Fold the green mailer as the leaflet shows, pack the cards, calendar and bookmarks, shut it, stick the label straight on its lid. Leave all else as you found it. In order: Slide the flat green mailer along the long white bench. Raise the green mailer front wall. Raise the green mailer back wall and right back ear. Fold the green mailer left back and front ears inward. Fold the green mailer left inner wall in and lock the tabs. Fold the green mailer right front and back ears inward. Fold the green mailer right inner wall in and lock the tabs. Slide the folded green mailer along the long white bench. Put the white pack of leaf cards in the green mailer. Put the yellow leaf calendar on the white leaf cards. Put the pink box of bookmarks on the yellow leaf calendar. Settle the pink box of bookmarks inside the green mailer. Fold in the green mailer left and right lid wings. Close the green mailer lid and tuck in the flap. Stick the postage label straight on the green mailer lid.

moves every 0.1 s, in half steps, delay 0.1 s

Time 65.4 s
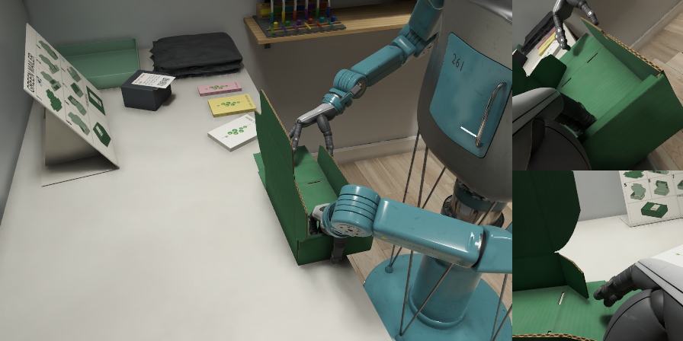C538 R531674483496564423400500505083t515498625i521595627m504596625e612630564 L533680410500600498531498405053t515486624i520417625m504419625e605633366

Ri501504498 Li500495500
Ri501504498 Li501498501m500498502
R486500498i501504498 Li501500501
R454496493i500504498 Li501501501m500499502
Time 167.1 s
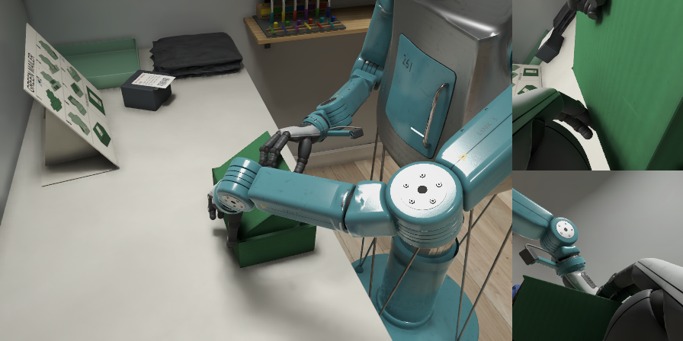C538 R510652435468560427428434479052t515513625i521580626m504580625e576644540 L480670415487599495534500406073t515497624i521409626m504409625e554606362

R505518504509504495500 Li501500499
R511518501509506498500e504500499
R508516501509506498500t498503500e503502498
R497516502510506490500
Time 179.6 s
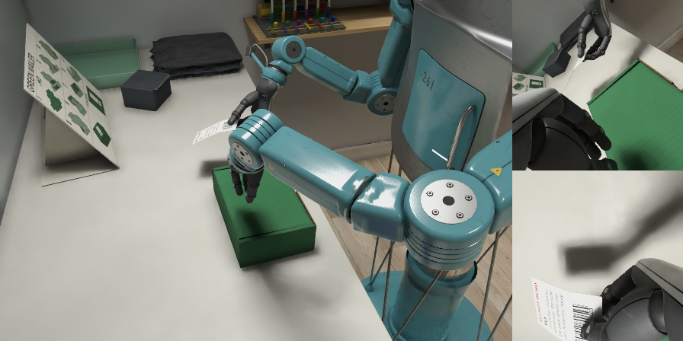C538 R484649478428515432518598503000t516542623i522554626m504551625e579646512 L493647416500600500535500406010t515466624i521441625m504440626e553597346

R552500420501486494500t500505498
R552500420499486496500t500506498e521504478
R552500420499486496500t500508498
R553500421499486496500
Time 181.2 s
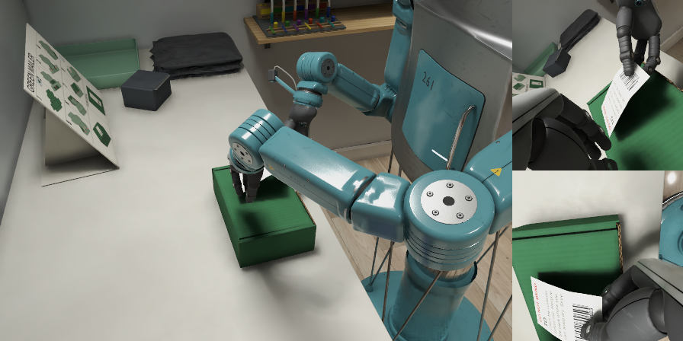C538 R508649443452526416519596519000t516542624i521554626m504552625e585648501 L493647416500600500535500406010t515466624i521441625m504440626e553597346

R501502502515486503500
hold
hold
hold
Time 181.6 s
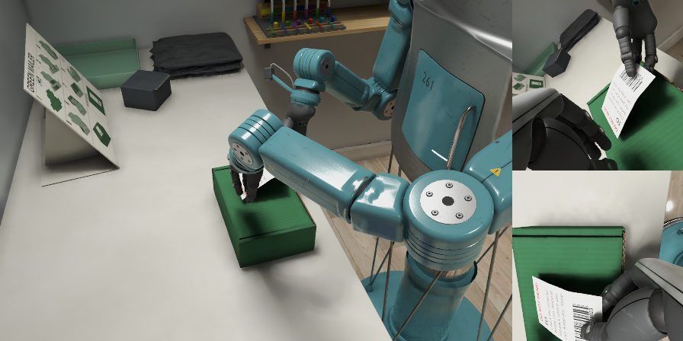C538 R508650443458533416515594529000t516542624i521554626m504552625e577647507 L493647416500600500535500406010t515466624i521441625m504440626e553597346

R498510497499502498500
R495520496499502496500 L498502504
R495524496501502489500 L492510526
R495522496505502481500e473498491 L488520553
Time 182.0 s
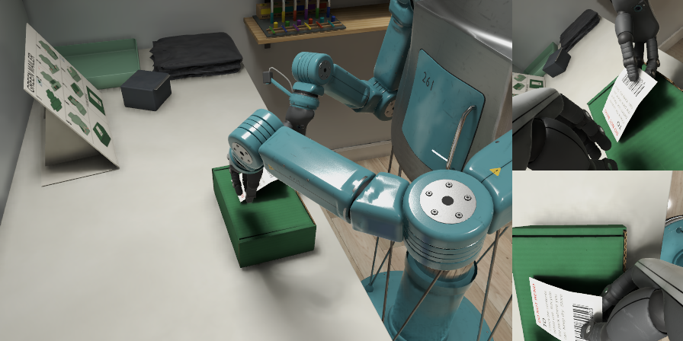C538 R508653443458534416518594529000t516542624i521554626m504552625e578647507 L493647416500600500535500406010t515466624i521441625m504440626e553597346

R493520498508500474500e452494497 L483524569
R493516498510500470500e443490501 L481528573
R494510499507500479500e460492501 L485542562
Re484496502 L488556547
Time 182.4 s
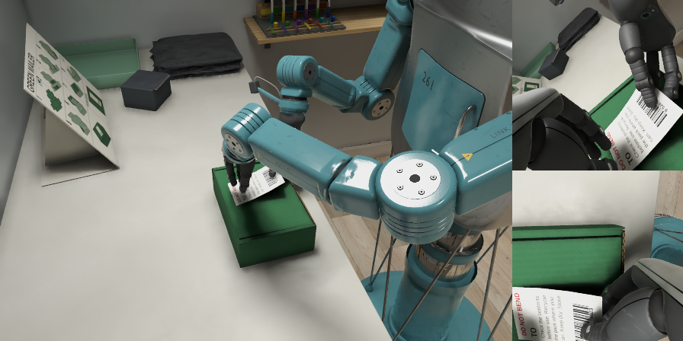C538 R507657442465546418535587534000t516542624i521554626m504552625e570646506 L489653430500600500535500406010t515466624i521441625m504440626e548599358

L494556525
L497546512
L500526503
Rt500504499i500496499m500497499 L502516499
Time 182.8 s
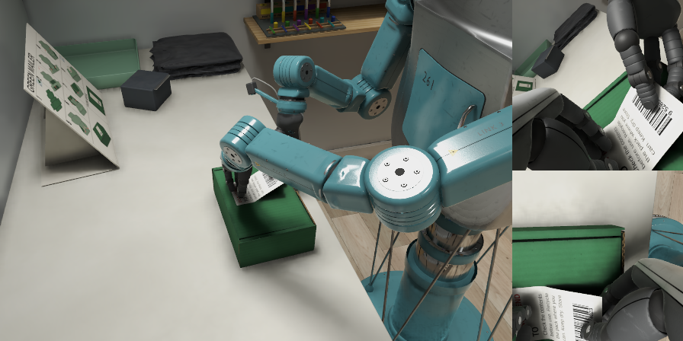C538 R507657442465547419536587535000t516542624i522554626m504552625e567646506 L487662436500600500535500406011t516467624i521441625m504441625e548603367

Rt500501500i500499500m500499500
Rt500499500i500501500m500501500
R500500500t500499500i500501500 Lt499498500m500499500
Rt500498500i500502500m500502500
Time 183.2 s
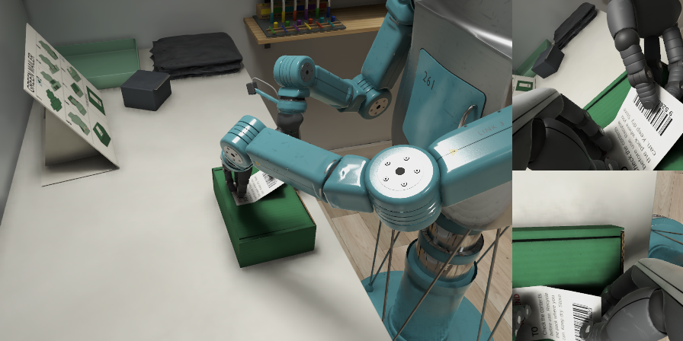C538 R507657442465547419536587535000t516541624i522555627m504553625e568646506 L487662436499600500535500406011t516467624i521441625m504441625e547603367

Rt500497500i500503500m500503500
Rt500494500i500507499m500506500 Lt499498500
Rt499491500i500511498m500509500 Lt499498500
Ri499510498 L502516499
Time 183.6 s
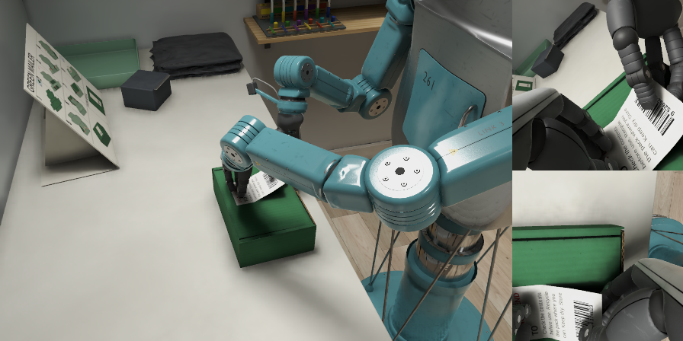C538 R507657442465547419536587534007t516537624i522560626m504557625e568646506 L487662435500600500535500406011t516466624i521441625m504440625e547603367

Ri499507498m500506500
Ri499500500
Ri500496500 Lt498498500
Ri500496501m501500499
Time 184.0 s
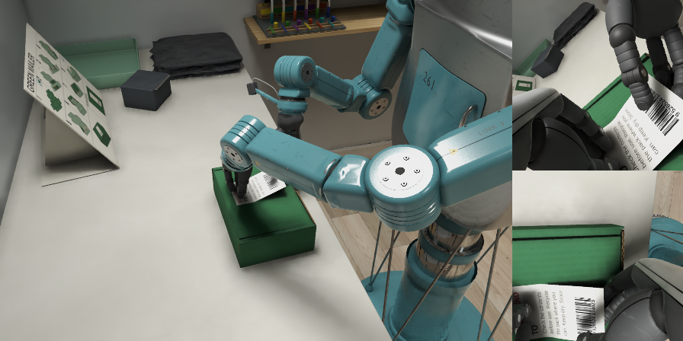C538 R507657442465547419536587534021t515531624i521567625m504565626e568646506 L487662436500600500535500406011t516466624i521441625m504440625e547603367

hold
Ri500498500m500499500
Ri500499500
Ri500499500
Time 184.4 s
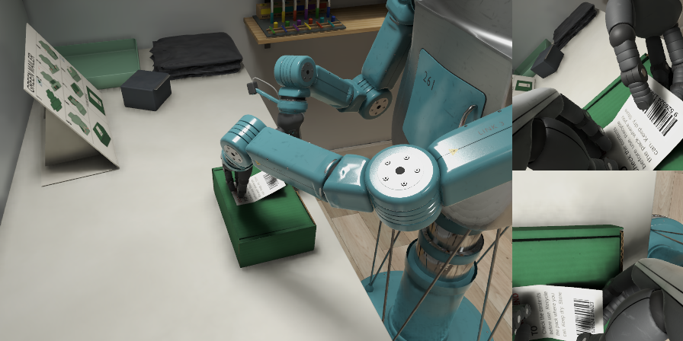C538 R507657442465547419536587535019t515530624i521564625m504565625e568646506 L488662436500600499535500406011t515466625i521441625m504440625e547603367

hold
hold
Lt499497499
R496502501
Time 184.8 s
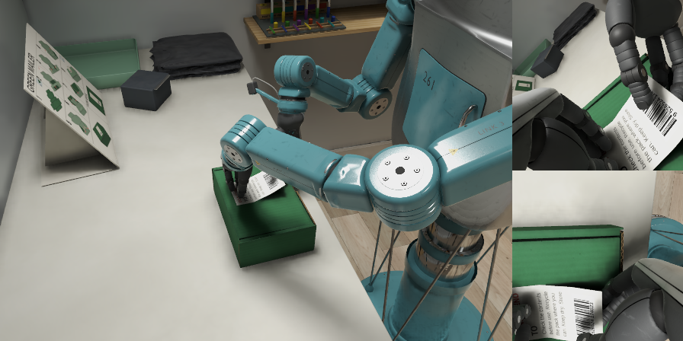C538 R507657442465547419536587535018t515530624i521563625m504564625e568646506 L487662436500600499535500406011t515466625i521441625m504440625e547603367

hold
hold
hold
R519498508
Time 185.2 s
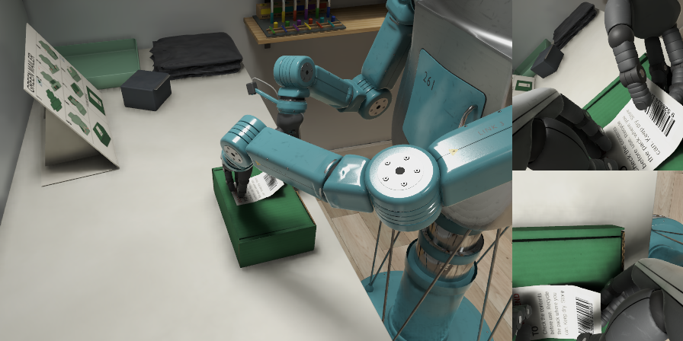C538 R507657442465547419536587535018t515530624i521563625m504564625e567646506 L487662436500600499535500406010t515466624i521441625m504440625e547603367

R542498518t500502500m500497500
R557500524497502500500t500501500i500499500m500499500
R561508523494506499500t501505499i500496499m500498499 Lm500501500
R560524522489514496500t500503500i500496500m500497500
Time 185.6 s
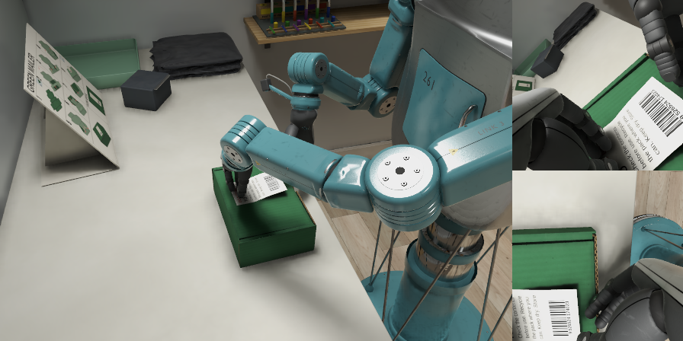C538 R516657446464545418536587533016t515532624i521563625m504562625e575647509 L487662436500600499535500406011t515466624i521441625m504440625e547603367

R552542518484522495500i500498500m500499500 Lt498497499
R531556511482524496500t500499501
R509562505485520497500t500501500i500499500m500499500e568490506
R488550497490512497500t500505499i500496499m500498500e522496498 Lm500499501
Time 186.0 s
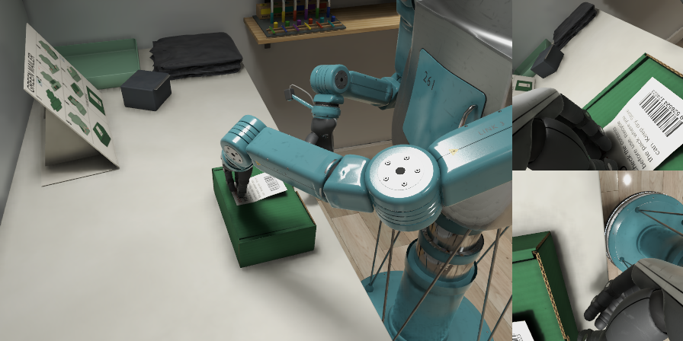C538 R524666449453538420542589517012t515534624i521560625m504561625e596645513 L488662436500600500535500406010t515466624i521441625m504441625e547603367

R477530490t500501500i500499500m501500500 L503516500
R481512492i500501500m500499500 L515516503i500499501
R492504496 L532516508
L543516510t501497500
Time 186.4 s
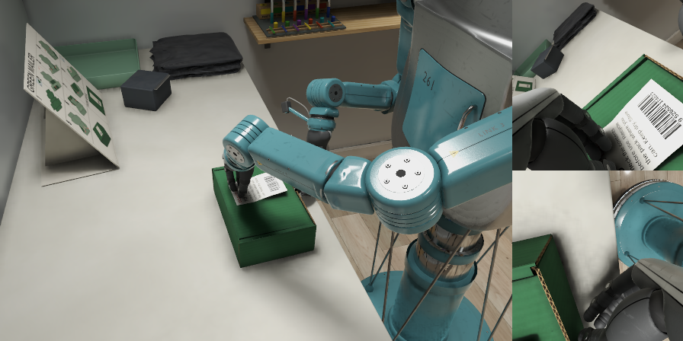C538 R521671448451536421544589513009t515535624i521559625m504560625e597645512 L489662436499600500535500406009t512465624i521441625m504441625e548604366

Rt500499500 L549516510500502497500t502499501m500498501
L547516509t502500501
L547516512t503501501i500497501
L547516512t504503501i501497501m500498501e508506484
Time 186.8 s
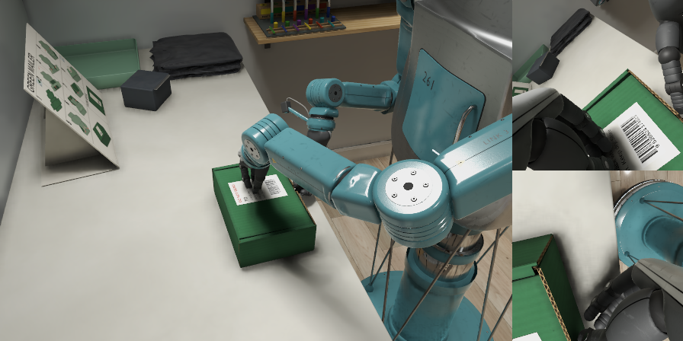C538 R521671448451536421544589513010t515535624i521560625m504559625e597645512 L497662439499600501535501406005t512462624i521442625m504441625e550605362

L549516510t504504501
L546516507t504504501i501496501m500498501
L541518507t504504501i500496500
Rt500499500 L529516505t504504501
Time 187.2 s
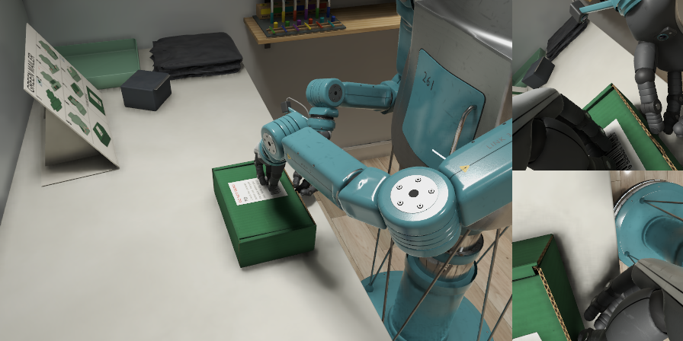C538 R521671448451536421544589513010t515535624i521560625m504559625e597645512 L505662441499600501535501406008t514464624i521441626m504441625e551606359

L516514501t504504501
Rt500498501 L508496497t504505501i500499500
L508480497
L502478499t500502500i500502500m500499500
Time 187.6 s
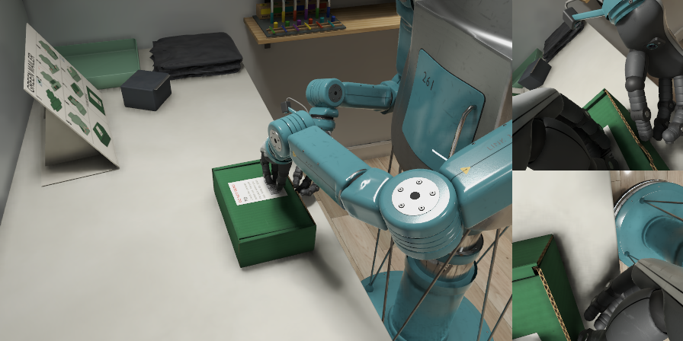C538 R521671448451536421544589513010t515534624i521560625m504559625e597645512 L508662442500600500534500406013t518467625i521438626m504440626e552606358

Lt498499500m500501500
Li500502500m500501500
Lt498498500m500501500
R499500506t501496500i500502500m500503500 L502496499t499501500i500498500m500498500
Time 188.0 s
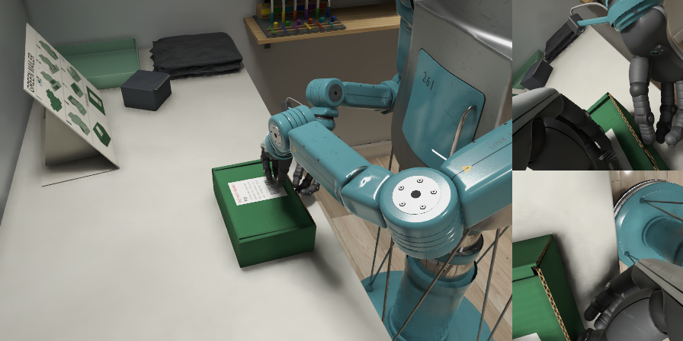C538 R521671448451536421544589513010t515534625i521560625m504559625e597645512 L508659442500600500535500406012t516467625i521440626m504440626e551605357

R496498534497494500500t501489500i500508500m500509500 L502482499t499507500i500492500m500492500
R493492566494488499500t501482499i500513500m500514500 L500464497500498500500t500513500i500487500m500487500
R487484591496480505500t501478499i500517500m500516500 L506452485501494502500t500517500i500483500m500483500
R481478596501472514500t500482499i500518500m500517500 L514450466502490503500t500519499i500482499m500482499
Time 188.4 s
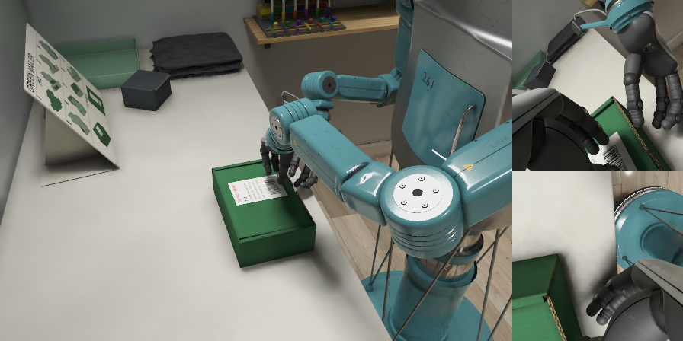C538 R520670457456534417543589514033t516522624i521569625m504570625e596644518 L508654441500600500536500407029t515475625i521431626m504431626e551604356

R476474577508470527500t499485500i500518500m500518500 L523460444504484502500t500519499i500482499m500483499
R472472555514472535500t499490500i500513500m500514500 L527468434505480504500i500487500m500487500e537488423
R470472543515474539500m500508500 L532476427505478504500t500508500
R471474540515474539500t500498500 L532480427505478504500m500497500
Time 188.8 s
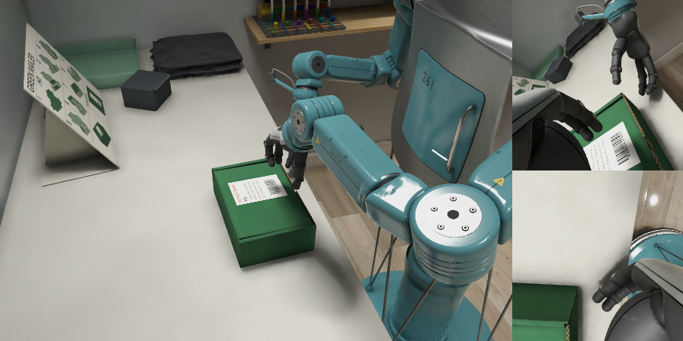C538 R515664472467532411520594527070t515504624i521589625m504589625e593639532 L513646429496600503547504412069t515495624i521410625m504411626e556601344

R471474540517474538500 L532484427507478502500
R471472540517474538500 L532482427507478502500
R471472540515474539500 L532482427505478504500
R471472540515474539500 L532482427505478504500
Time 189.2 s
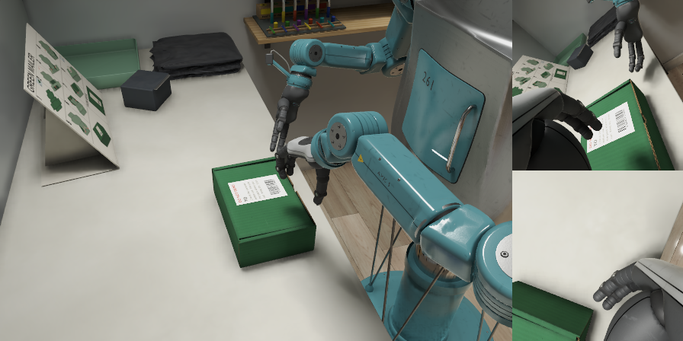C538 R509659481475534409486592538073t515503624i521590625m504591625e591634541 L520642414493599507560510421073t515497624i521409626m504410625e568600328

R470474543515474539500 L532482427505478504500
R471472540515474539500 L532482430505478504500
R472472539517474538500 L527484436504480502500
R473474536515476536500 L524486446504484502500
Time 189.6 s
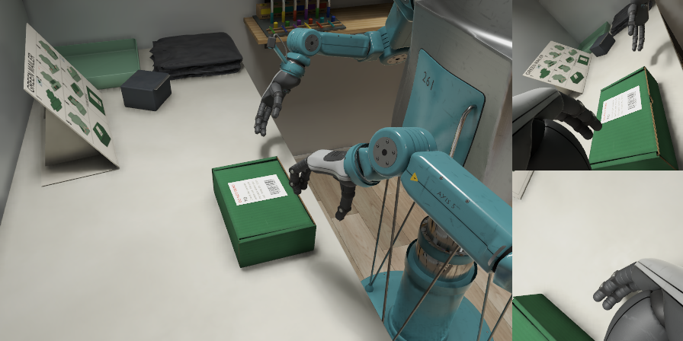C538 R503653489483538409454579541073t515503624i521590625m504591625e591629547 L527638399489599510572515432073t515497624i521409626m504410625e585598316

R476480531512480529500 L518490458504488502500
R484486522509486521500 L514494469501490502500
R493492511504492512500 L505496484
R498498504 L501498494
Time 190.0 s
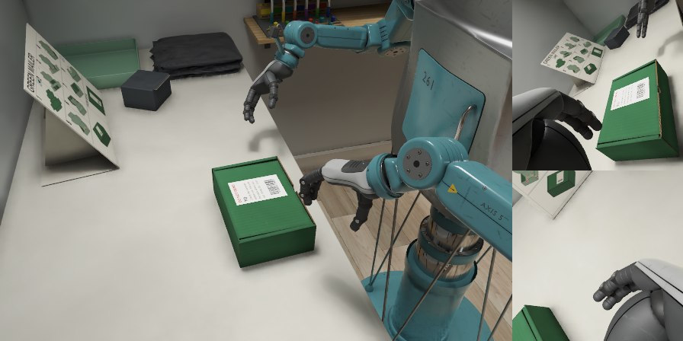C538 R499649495487542410434564540073t515503624i521590625m504591625e590625551 L530636391486598511578517439073t515497624i521409626m504410625e596594311

L500500500
hold
R500500500
hold
R500500500
R502500499 L501500502
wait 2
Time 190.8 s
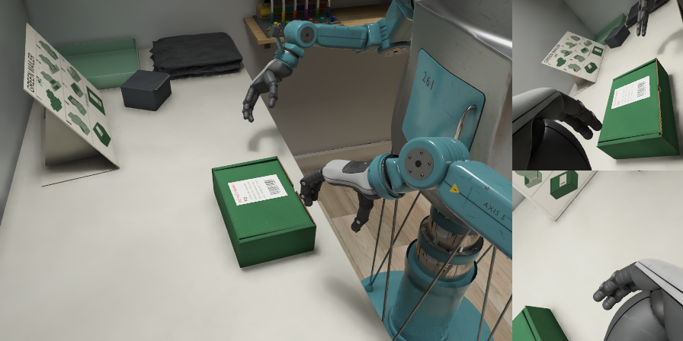C538 R499649495487542410434564539073t515503624i521590625m504591625e591625551 L531636391486599510578517439073t515497624i521409626m504410625e597594311

hold
hold
hold
hold
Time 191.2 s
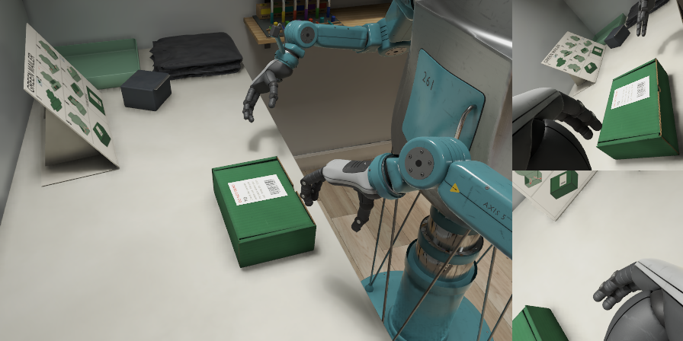C538 R499649495487542410434564539073t515503624i521590625m504591625e591625551 L531636391486599510578517439073t515497624i521409626m504410625e597594311

hold
hold
hold
hold
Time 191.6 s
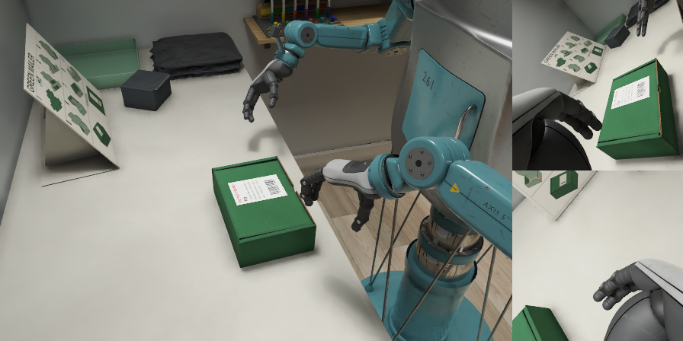C538 R499649495487542410434564539073t515503624i521590625m504591625e591625551 L531636391486599510578517439073t515497624i521409626m504410625e597594311

done
